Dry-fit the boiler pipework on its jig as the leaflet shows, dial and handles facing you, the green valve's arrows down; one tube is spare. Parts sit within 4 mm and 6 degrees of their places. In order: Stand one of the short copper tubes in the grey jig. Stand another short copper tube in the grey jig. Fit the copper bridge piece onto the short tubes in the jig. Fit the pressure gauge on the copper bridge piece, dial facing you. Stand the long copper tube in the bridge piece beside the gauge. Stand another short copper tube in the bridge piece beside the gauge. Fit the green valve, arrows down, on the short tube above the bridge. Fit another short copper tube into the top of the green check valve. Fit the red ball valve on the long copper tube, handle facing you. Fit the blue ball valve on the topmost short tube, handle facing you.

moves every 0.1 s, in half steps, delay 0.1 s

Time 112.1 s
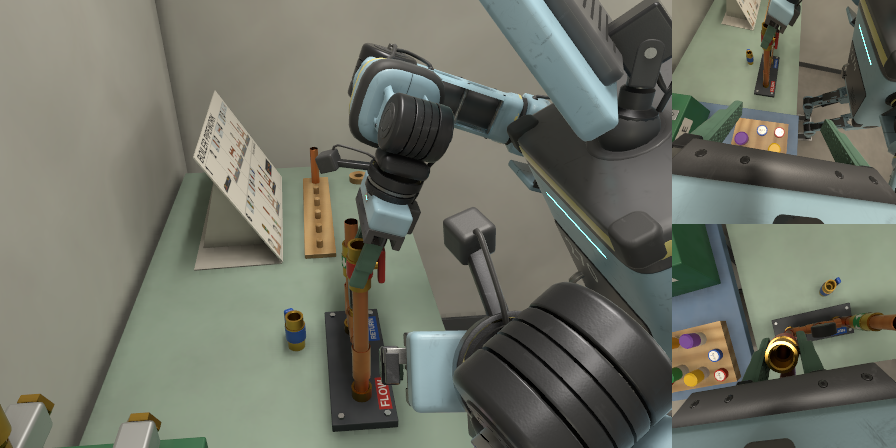C531 R506613402466594498494500600034e521569480 L526586335501567574600500499110e576605275

R500508500
R500504500
R500502500
hold
hold
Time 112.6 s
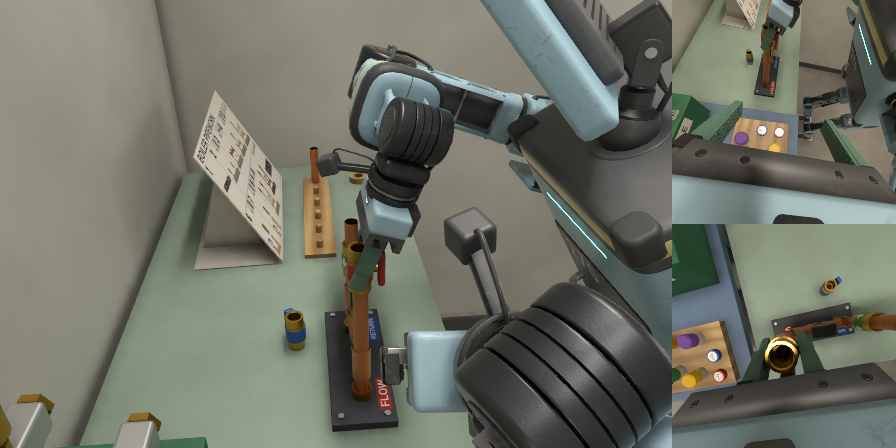C531 R506614402466594498494500600034e521570480 L526586335501567574600500499110e576605275

hold
R500498500
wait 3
R500500500500500500523
hold
hold
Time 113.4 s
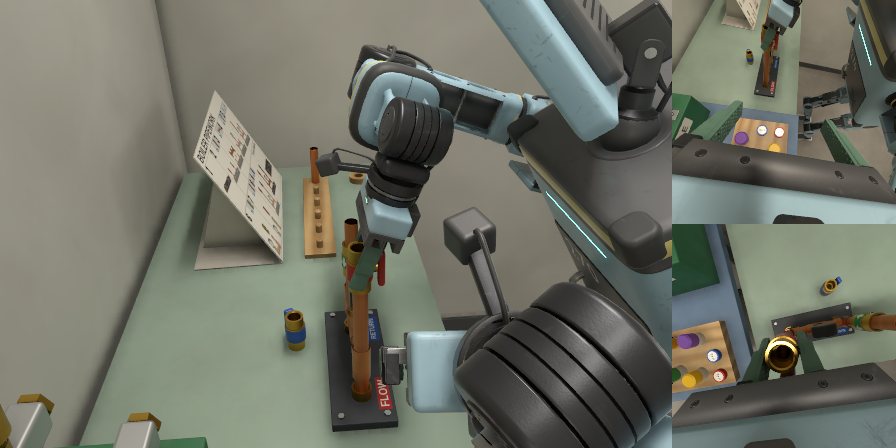C531 R506614402466594498494500600037e521570480 L526586335501567574600500499110e576605275

hold
R500490500500498500500
R500468500501492502500
R500442500501486502500
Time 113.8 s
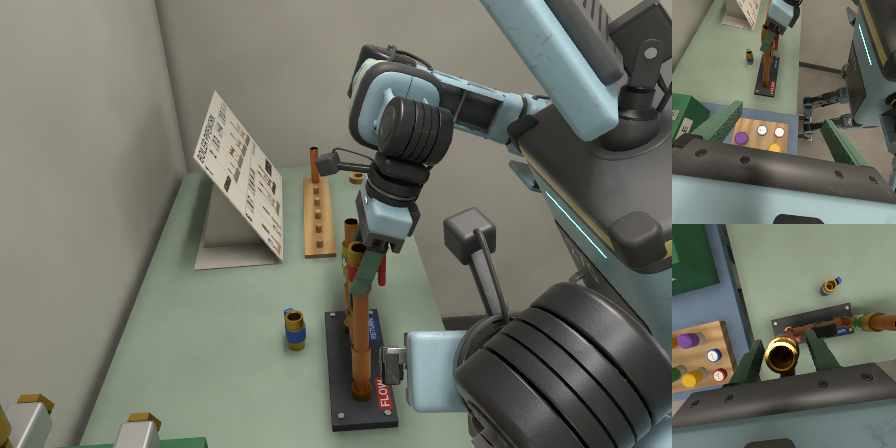C531 R506613402466594497493500600057e521569480 L526586335501567574600500499110e576605275

R498420501501480502500
R491418508499472503500
R479440522499458503500
R471470534497448503500
